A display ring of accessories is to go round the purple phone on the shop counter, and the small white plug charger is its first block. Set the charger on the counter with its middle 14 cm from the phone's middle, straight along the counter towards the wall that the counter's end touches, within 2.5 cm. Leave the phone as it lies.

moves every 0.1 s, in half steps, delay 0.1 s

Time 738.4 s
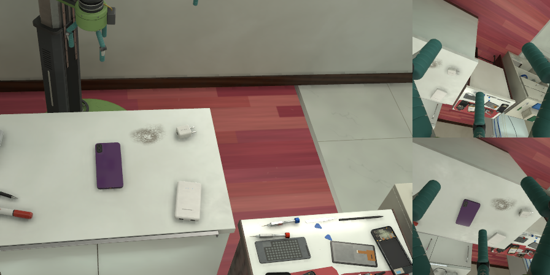C550 R457774551500600500545500589102e387719549 L519758602500600500544500590102e528719668

hold
R501500499
R503500494500500497500
R506500486503502494500
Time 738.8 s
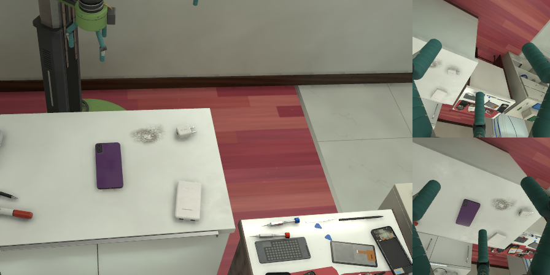C550 R457774551500600500545500589102e387719549 L519758602500600500544500590102e528719668

R511502475504504490500e493530484
R515504462504508487500e493544476
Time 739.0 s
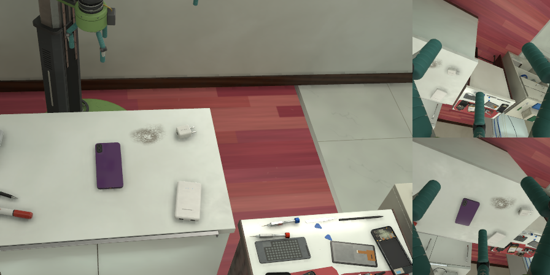C550 R458774550502600501545498589102e387720549 L519758602500600500544500590102e528719668

R521506450507510484500e494556469
R524510442508510483500e497568463
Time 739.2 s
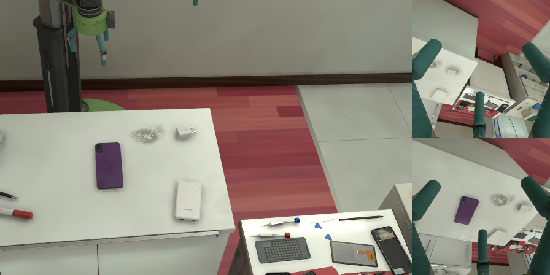C550 R459774546506600502547495588102e386724547 L519758602500600500544500590102e528719668

R530518433510510482500e504578459
R532528428511510480500e508590458
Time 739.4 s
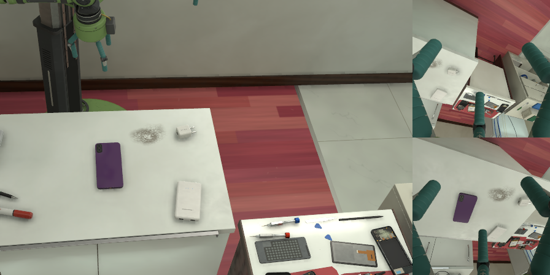C550 R461775541512599505549490586102e386729544 L519758602500600500544500590102e528719668

R541538425511512480500e518598456
R549550425513510482500e534604455
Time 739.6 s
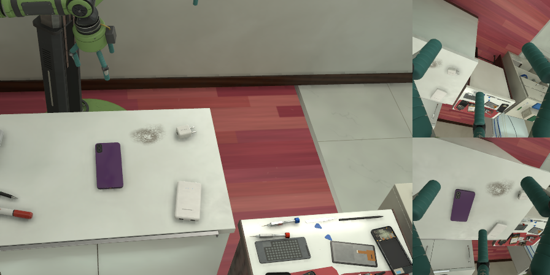C550 R464778535518598508551484584102e386736540 L519758602500600500544500590102e528719668

R559560429513508487500e551604455
R569570436514506491500e568604457
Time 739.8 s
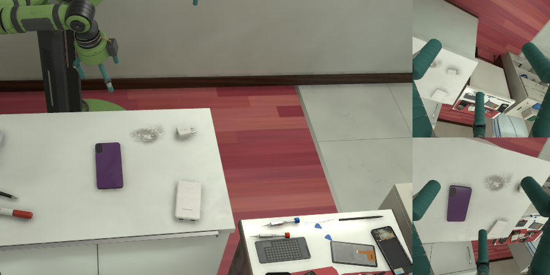C550 R468782529523597511553477582102e389745536 L518758602500600500544500590102e528719668

R579578449513504496500e582598460
R590584460510500499500e597592467
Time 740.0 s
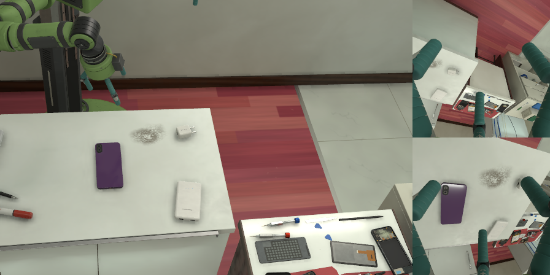C550 R474788523526595515553473580102e394754533 L518758602500600500544500590102e528719668

R599582474506496503500e610578474
R606578487503492508500e620562481
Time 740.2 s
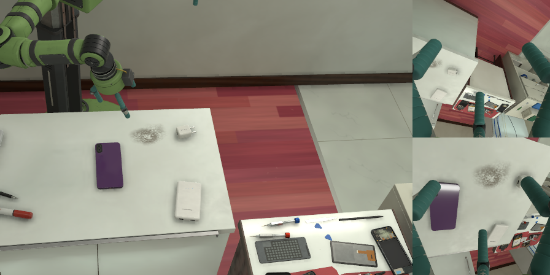C550 R482795520526595519553470579102e402762530 L519758601500600500544500590102e528719668

R610570500499490513500e629550490
R612562510494488514500e632536498
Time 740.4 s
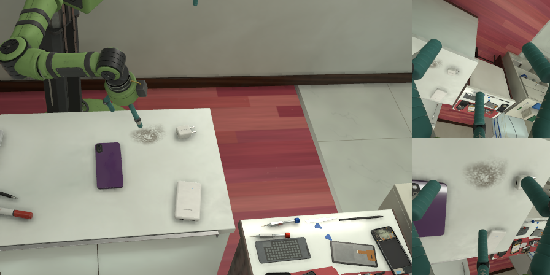C550 R491802519523595521552470580102e412769528 L518758601500600500544500590102e528719668

R609552518489486514500e629526507
R603540524484486516500e622512514
